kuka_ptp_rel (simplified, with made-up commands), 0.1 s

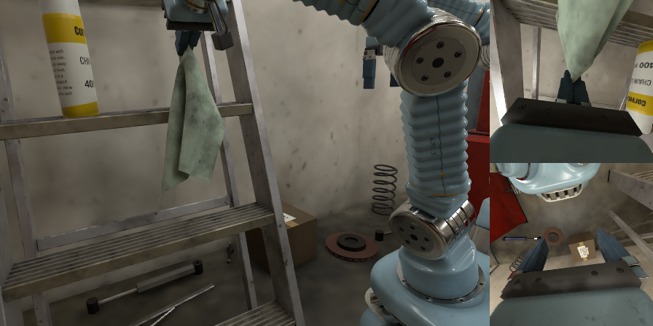R joints -68 24 -15 60 -6 113 52, 307 61 779, 0 0 -100, 0 100 0, 94. L joints 3 -12 -44 58 28 78 -55, 338 591 874, 88 0 -47, 0 100 0, 6. Torso joints 74. Camera -249 760 794, 87 -42 -26, -45 -89 -5

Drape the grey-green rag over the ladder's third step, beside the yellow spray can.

L: PTP_REL {A1 -0.38, A2 2.18, A3 -1.02, A4 -0.82, A5 1.66, A6 -0.79, A7 -0.10}
L: GRIP(0.2)
